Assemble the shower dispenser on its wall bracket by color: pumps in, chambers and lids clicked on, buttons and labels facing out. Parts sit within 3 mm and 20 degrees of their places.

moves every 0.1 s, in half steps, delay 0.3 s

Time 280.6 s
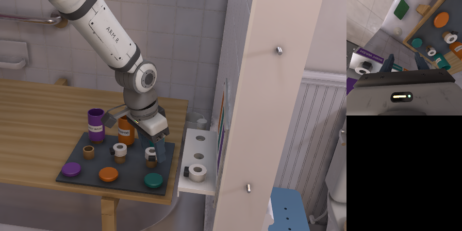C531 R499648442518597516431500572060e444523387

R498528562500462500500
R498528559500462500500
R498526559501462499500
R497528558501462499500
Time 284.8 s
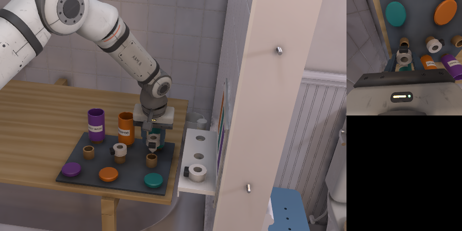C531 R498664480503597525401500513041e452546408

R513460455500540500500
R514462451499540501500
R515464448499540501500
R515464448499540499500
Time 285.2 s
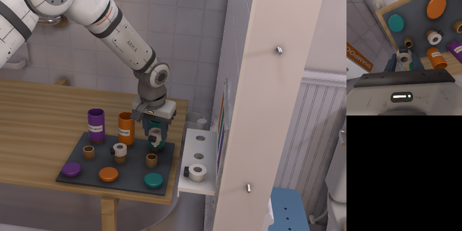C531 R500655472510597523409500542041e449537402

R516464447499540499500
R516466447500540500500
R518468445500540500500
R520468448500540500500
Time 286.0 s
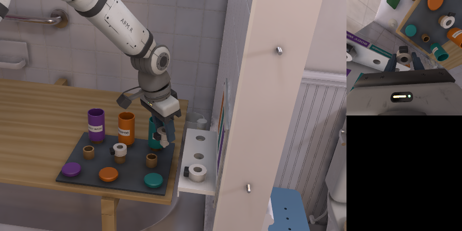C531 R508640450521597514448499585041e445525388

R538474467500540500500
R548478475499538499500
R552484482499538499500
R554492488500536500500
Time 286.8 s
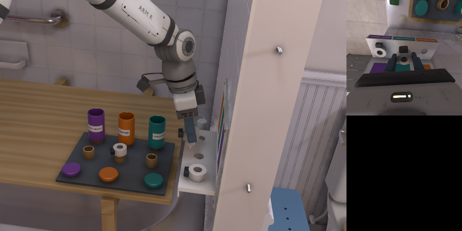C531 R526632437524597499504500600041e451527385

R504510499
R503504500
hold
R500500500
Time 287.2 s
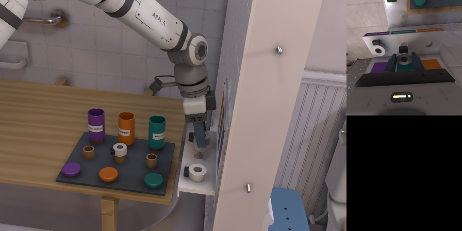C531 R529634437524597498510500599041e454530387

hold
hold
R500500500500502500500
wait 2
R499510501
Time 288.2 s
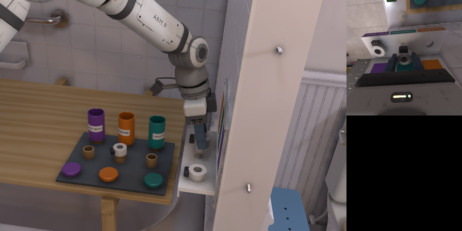C531 R529636437524597498511500599041e454531388

R500528500
R500524500
R500520500
R500512500
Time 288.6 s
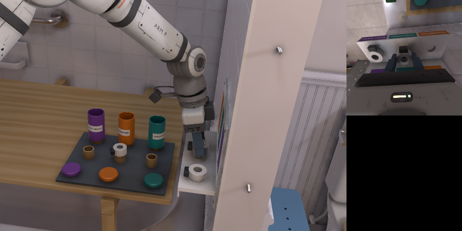C531 R529642438524597498511500599041e456533389

hold
hold
R500504500500500500513
hold
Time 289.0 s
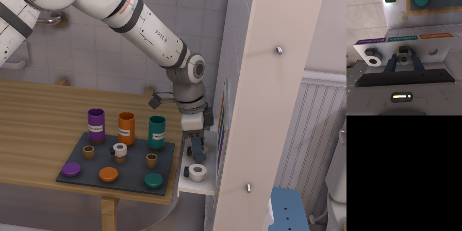C531 R528645438524597498511500599041e457534390

hold
R500500500
R487496501
R460490504
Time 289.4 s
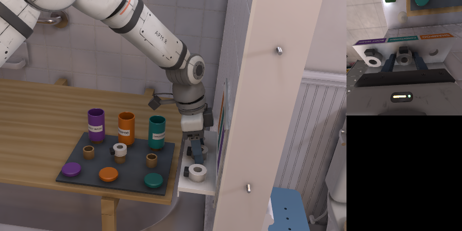C531 R528645438524597498511500599054e457534390

R434490517500494500506
R418502538500486500500
R413518556500482500500
R414528566500480500500
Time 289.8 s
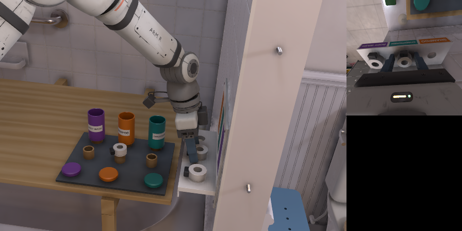C531 R519644440524597498508500600059e452531390

R415532571500478500500
R417534572500476500500
R418536573500478500500
R420538572500478500500
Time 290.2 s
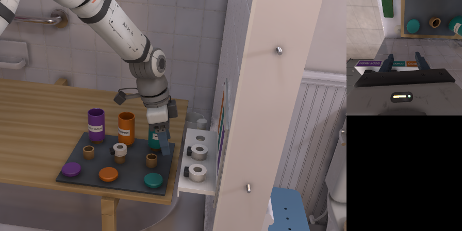C531 R503649452525597501495500600060e445530397

R422536572501478501500
R424538571501478501500
R428538567501480501500
R433540563500480500500
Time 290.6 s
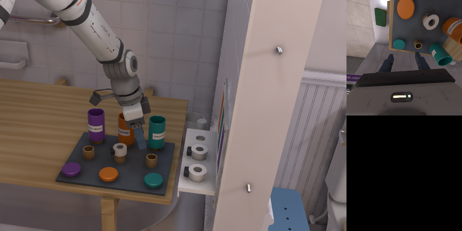C531 R486657467524597505479500598060e438535407

R447536552500482500500
R465530536500486500500
R482520519501492501500
R494510508
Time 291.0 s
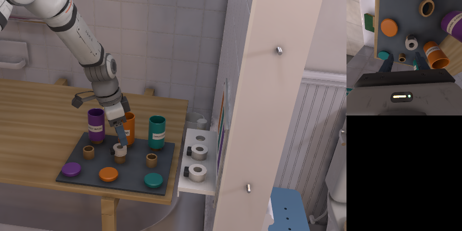C531 R472665480523597508465500594060e433541416

R499504501
R500502500500498500500
R500500500
hold
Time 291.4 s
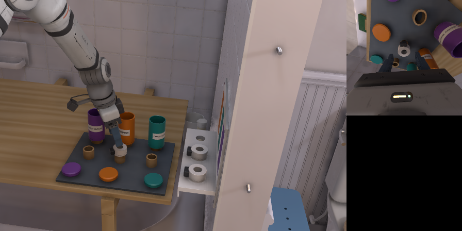C531 R470668483522597510462500592060e432544418

hold
R504514502
R510532502500498500500
R513544502
R511542503500498500500
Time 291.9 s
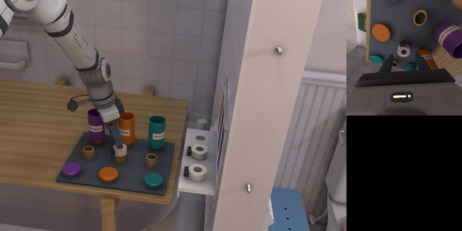C531 R470669483522597510461500592060e433544418

R508534503
R506528500
R503516500
hold
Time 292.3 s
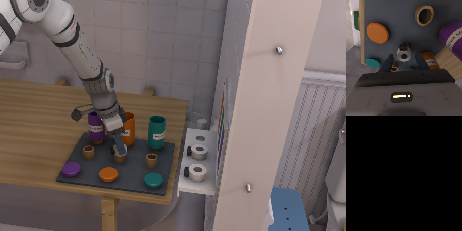C531 R472678484522597510460500591060e435551422

hold
R500498500500500500471
hold
hold
hold
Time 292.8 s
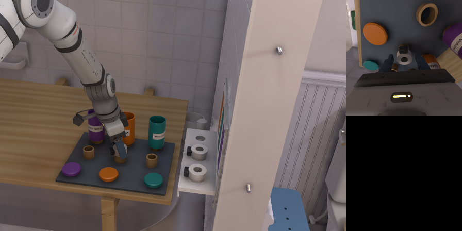C531 R473680484522597510460500592060e436552422

hold
hold
hold
hold
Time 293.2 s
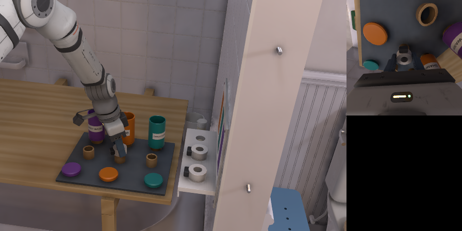C531 R473680484522597510460500592041e436552422

R500474500
R503448497
R516426488500506500500
R533422477500514500500
R552422468500520500500
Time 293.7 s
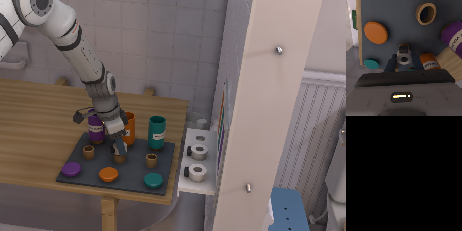C531 R473674484522597510460500592041e435549420

R565424458500522500500
R572428454500522500500
R574432453500522500500
R577436453500522500500
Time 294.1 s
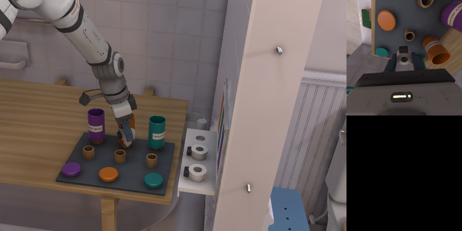C531 R483658478523597507472500596041e437539412

R580438453499522499500
R581440455499522499500
R584440458500520500500
R588446462500520500500
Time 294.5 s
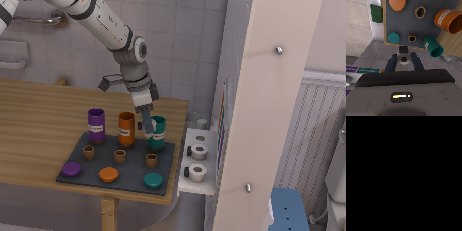C531 R499645468524597504487499599041e442534403

R593454468500522500500
R590470476499520499500
R583486483499516499500
R557504491500512500500
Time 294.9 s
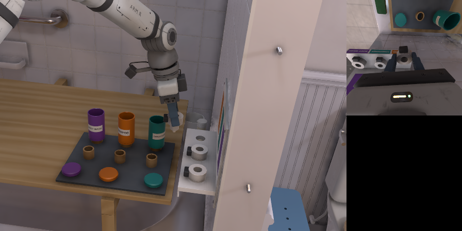C531 R517633460524597500503499600041e449534397

R531516495
R513516499500502497500
R506508500
hold
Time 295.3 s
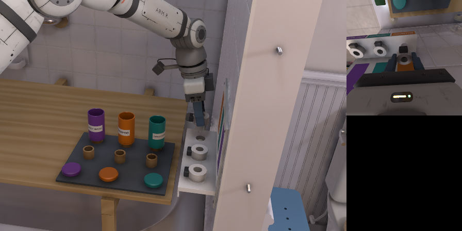C531 R530633458523597498511500599041e456539398

R501502499
hold
hold
hold
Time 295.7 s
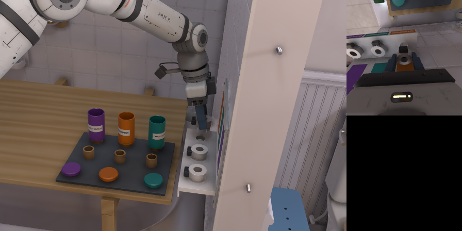C531 R531634458525597497512500599041e456540398

R497512500
R496524501
R496530501
R499528501
R499528499
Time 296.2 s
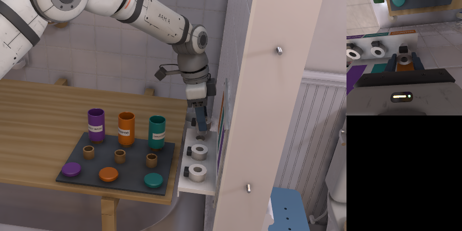C531 R530638458525597497512500599041e457541399

R500528497
R501526499
R501520499
hold
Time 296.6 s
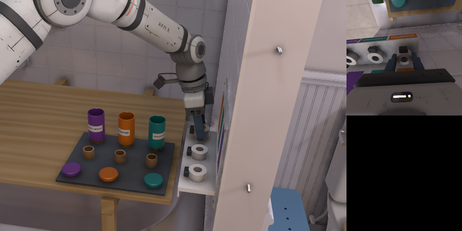C531 R530643458525597498512499599041e458543400

hold
hold
R499506499500502500513
hold
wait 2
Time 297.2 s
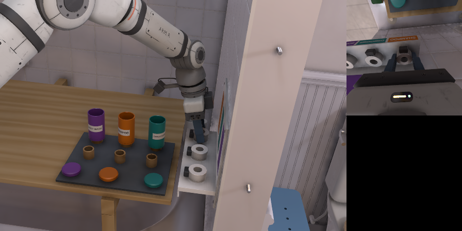C531 R530645458525597498512499599041e458544401

hold
hold
R487496501
R463490504
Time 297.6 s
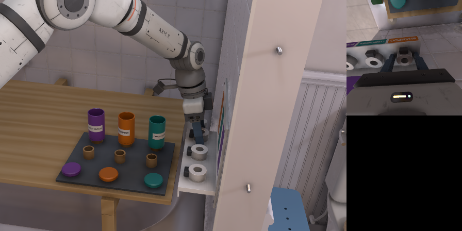C531 R530645458525597497512500599054e458544401

R439488516500492500500
R425492534500480500500
R426500547499468501514
R432506553500462503500
R437510556501462501500
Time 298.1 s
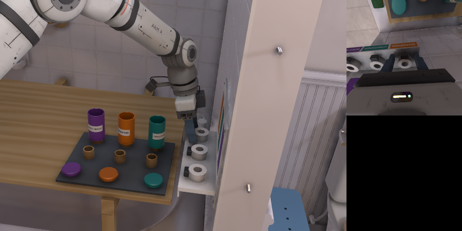C531 R521644460525597498508500600054e452539401

R441510555500462500500
R441512554500460500500
R441510555501460501500
R443510553501462501500
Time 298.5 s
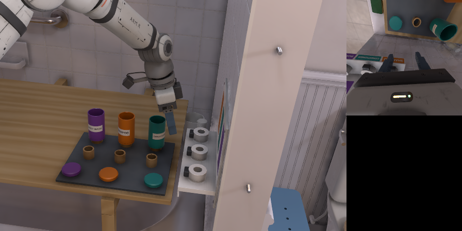C531 R507645471524597505482500598068e446538405

R446510553500462500500
R446512553500462500500
R446514550500462500500
R447514549500462500500
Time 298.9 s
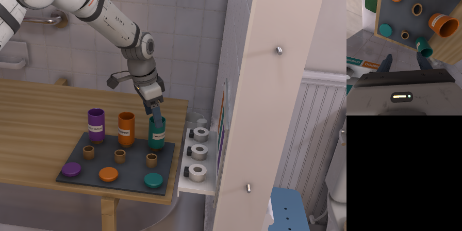C531 R493648484521597512452500588068e441540410

R447514552500462500500
R449514551501464501500
R453518546500468503500
R463518540500472500500
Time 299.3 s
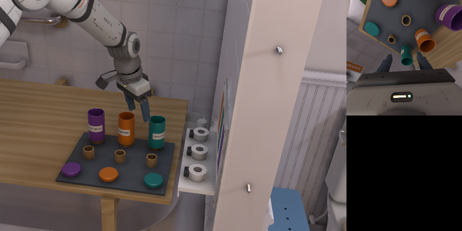C531 R484650493518597516432500573068e437543415

R475518529500480500500
R485514516500488500500
R493508507
R496504504
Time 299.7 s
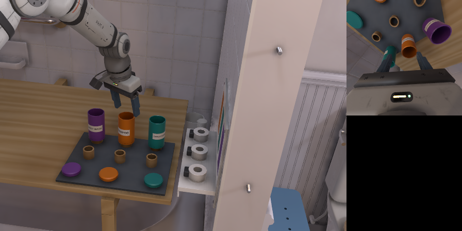C531 R474654503513597519417500556068e435547419

R499500501
hold
hold
hold
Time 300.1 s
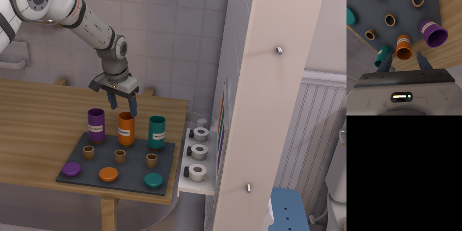C531 R473656504513597520415500553068e435549420

R506520503
R510542507503500500500
R510558510
R508560512
R507550510
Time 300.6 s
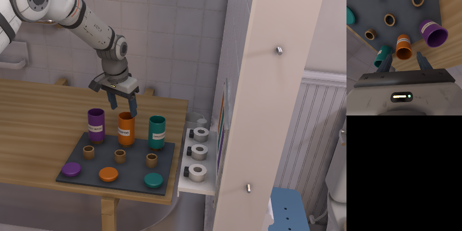C531 R474660505513597521415500553068e436551422

R505538509
R503520503
hold
hold
